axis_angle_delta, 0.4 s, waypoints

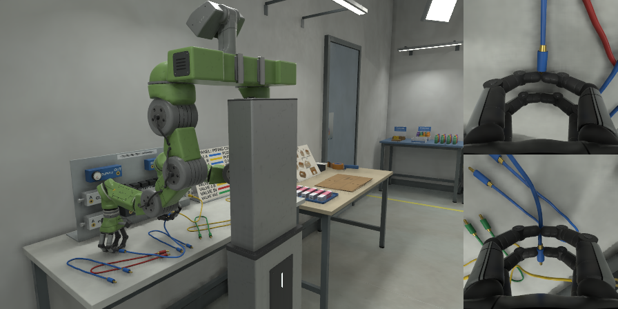R 409 -6 83, 0 0 -100, 81 58 0, 0, tips 19 -8 131, 18 7 131, -18 11 129, -18 -12 129. L 474 215 1, -1 1 -100, -34 94 1, 0, tips 18 7 130, 18 -7 130, -18 -5 129, -18 5 129. Base. Camera -669 804 578, 64 -75 -16, -76 -65 -2

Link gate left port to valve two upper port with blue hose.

right position: 0.0 0.0 0.0; thumb: -0.1 2.0 -1.7; index: 0.0 -3.1 -2.7; middle: 0.0 -2.8 -2.3; ring: 0.0 2.9 -2.3
left position: 1.5 -0.4 0.0; rotation: -0.38 -0.36 -0.85 1.8; thumb: 0.0 0.1 0.0; index: 0.0 0.0 0.1; middle: 0.0 0.0 0.0; ring: 0.0 0.0 0.0
base: 0.0 0.0 0.0
